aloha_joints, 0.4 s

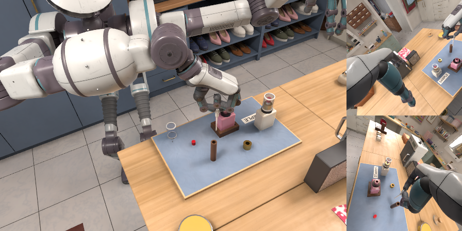R joints 142 1 -83 86 -81 62 -168, 621 362 1080, -1 0 -100, 24 97 0, 0, tips 24 43 133, 27 69 136, 9 54 80. L joints -32 84 121 96 93 -105 1, 456 699 1233, 0 0 -100, -100 0 0, 119, tips 21 14 152, 30 -130 154, 6 -130 154. Torso joints 287. Camera 1145 214 1606, -71 3 -70, 13 99 -8
[-0.561, 1.465, 2.104, 1.675, 1.628, -1.841, 0.014, 1.00, 0.021, 0.014, 0.152, 0.030, -0.130, 0.154, 0.006, -0.130, 0.154, 2.477, 0.023, -1.451, 1.502, -1.419, 1.082, -2.930, 0.00, 0.024, 0.043, 0.133, 0.027, 0.069, 0.136, 0.009, 0.054, 0.080, 0.287]

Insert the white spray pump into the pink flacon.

[-0.559, 1.468, 2.108, 1.673, 1.627, -1.845, 0.014, 1.00, 0.021, 0.014, 0.152, 0.030, -0.130, 0.154, 0.006, -0.130, 0.154, 2.573, -0.058, -1.479, 1.548, -1.360, 1.024, -2.860, 0.00, 0.025, 0.053, 0.129, 0.029, 0.059, 0.130, 0.009, 0.055, 0.079, 0.286]
